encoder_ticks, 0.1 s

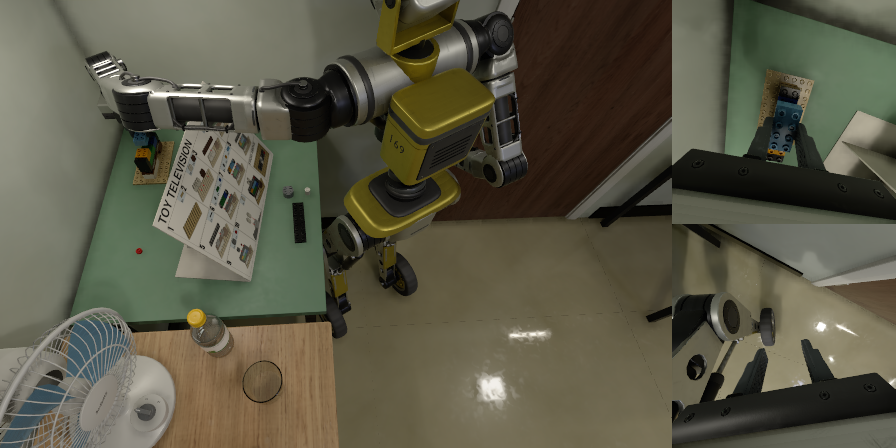R joints -44 0 9 101 8 -58 -21, 85 -271 576, 0 0 -100, 18 -98 0, 48. L joints 88 59 -110 56 -78 71 -32, 491 507 873, 1 -1 -100, -45 -89 1, 30. Torso joints 430. Base. Camera -423 468 1677, 42 -30 -86, -52 -85 4
1548,2046,2155,3196,2134,1390,1803,48,3047,2721,796,2689,1163,2855,1688,30,430,0,0,2048

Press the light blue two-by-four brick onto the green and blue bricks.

1548,2046,2155,3196,2134,1390,1803,48,3027,2714,800,2672,1174,2842,1676,1,430,0,0,2048
